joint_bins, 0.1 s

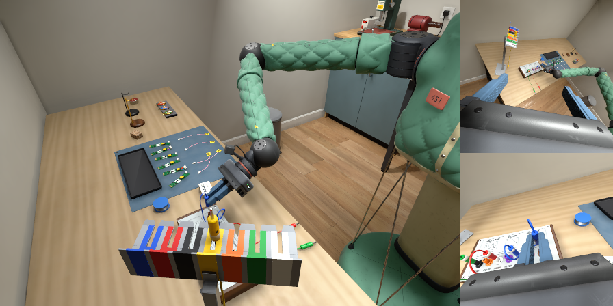R joints 86 44 -106 118 10 -62 94, 823 -98 896, 88 16 -44, 18 -98 0, 11. L joints 50 70 11 132 -72 88 33, 490 374 1368, 63 -56 -54, -54 -81 22, 110. Torso joints 613. Camera 905 470 1453, -21 -79 -58, -95 30 -6

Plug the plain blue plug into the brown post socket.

128 128 128 128 127 128 128 1 128 128 128 128 128 128 128 255 128
